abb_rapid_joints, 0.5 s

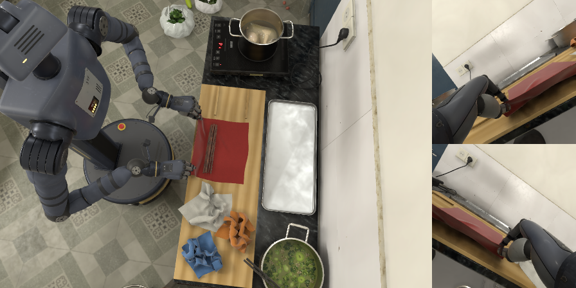R joints -16 26 -31 122 -46 -34 66, 451 -121 807, 63 15 -76, 77 6 64, 0, tips 14 38 125, 16 52 126, 7 45 63, -10 43 56, -22 42 50. L joints 1 35 -55 122 -53 -57 84, 444 100 810, 63 -10 -77, -77 0 -64, 0, tips 14 -38 125, 17 -52 126, 6 -45 62, -10 -43 56, -22 -42 51. Torso joints 680. Base. Camera 577 -389 2007, -4 30 -95, 99 14 1
T_ROB_R: MoveAbsJ [-15.8,25.9,-30.7,121.6,-46.4,-33.8,66.3], vmax, fine, tool0;
T_ROB_R: g_MoveTo 0.0;
T_ROB_R: Set_thumb [14.4,38.4,125.3];
T_ROB_R: Set_index [16.4,52.1,125.8];
T_ROB_R: Set_middle [6.5,45.3,62.5];
T_ROB_R: Set_ring [-10.1,42.8,55.7];
T_ROB_R: Set_little [-21.8,41.8,50.5];
T_ROB_L: MoveAbsJ [0.6,35.5,-55.1,121.6,-53.3,-57.4,84.0], vmax, fine, tool0;
T_ROB_L: g_MoveTo 0.0;
T_ROB_L: Set_thumb [14.4,-37.5,125.4];
T_ROB_L: Set_index [16.5,-51.8,125.7];
T_ROB_L: Set_middle [6.4,-45.1,62.4];
T_ROB_L: Set_ring [-10.5,-42.8,55.8];
T_ROB_L: Set_little [-21.9,-41.8,50.7];
Set_torso [680.4];
Set_base [0.0,0.0,0.0];

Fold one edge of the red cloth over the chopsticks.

T_ROB_R: MoveAbsJ [-3.2,30.7,-35.6,125.0,-21.2,-51.3,54.3], vmax, fine, tool0;
T_ROB_R: Set_thumb [15.6,53.3,120.2];
T_ROB_R: Set_index [18.3,39.0,121.0];
T_ROB_R: Set_middle [6.6,44.5,63.2];
T_ROB_R: Set_ring [-10.3,43.1,55.4];
T_ROB_R: Set_little [-21.4,41.8,50.5];
T_ROB_L: MoveAbsJ [8.8,35.5,-52.5,125.3,-28.2,-64.3,70.6], vmax, fine, tool0;
T_ROB_L: Set_thumb [16.3,-53.3,120.0];
T_ROB_L: Set_index [18.6,-38.9,120.7];
T_ROB_L: Set_middle [6.4,-45.2,62.3];
T_ROB_L: Set_ring [-10.7,-43.2,55.7];
T_ROB_L: Set_little [-21.4,-41.8,50.6];
Set_base [-0.1,0.0,0.0];
